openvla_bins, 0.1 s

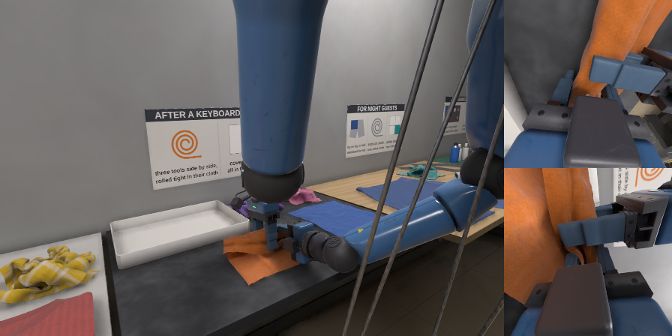R 81 191 769, -50 2 87, -13 -99 -5, 32. L 39 211 755, 11 99 7, 50 1 -87, 54. Base. Camera 388, -4 -98 -20

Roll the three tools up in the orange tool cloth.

128 128 128 128 128 128 81 128 128 128 128 128 128 142 128 128 128
